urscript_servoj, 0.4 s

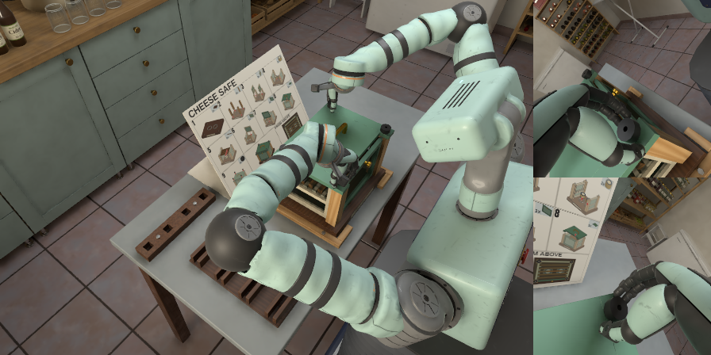R joints 140 70 -116 115 -128 107 -94, 521 -255 210, 0 -1 -100, 57 -82 1, 34, tips 13 16 104, 19 63 105, 5 63 105. L joints 125 57 -86 122 -68 50 150, 354 -22 211, 0 0 -100, 17 99 0, 34, tips 13 -16 104, 20 -62 105, 5 -62 105. Torso joints 164. Base. Camera 127 564 917, 40 -52 -76, -79 -61 0
servoj([2.4417, 1.2233, -2.0331, 2.0057, -2.2313, 1.8594, -1.6432]) # right
rq_move(147) # right
set_thumb([0.013, 0.016, 0.104]) # right
set_index([0.019, 0.063, 0.105]) # right
set_middle([0.005, 0.063, 0.105]) # right
servoj([2.1811, 1.0011, -1.5066, 2.1378, -1.1924, 0.8778, 2.6120]) # left
rq_move(148) # left
set_thumb([0.013, -0.016, 0.104]) # left
set_index([0.020, -0.062, 0.105]) # left
set_middle([0.005, -0.062, 0.105]) # left
set_torso([0.164])
set_base([0.000, 0.000, 0.0000])

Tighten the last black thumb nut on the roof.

servoj([2.4362, 1.2188, -2.0305, 1.9857, -2.2136, 1.8757, -1.6270]) # right
rq_move(183) # right
set_thumb([0.013, 0.020, 0.104]) # right
set_index([0.020, 0.061, 0.105]) # right
set_middle([0.005, 0.061, 0.105]) # right
servoj([2.1673, 0.9916, -1.4962, 2.1238, -1.1776, 0.8959, 2.5606]) # left
rq_move(187) # left
set_thumb([0.013, -0.021, 0.104]) # left
set_index([0.019, -0.061, 0.105]) # left
set_middle([0.005, -0.059, 0.105]) # left
set_base([0.000, 0.000, -0.0002])
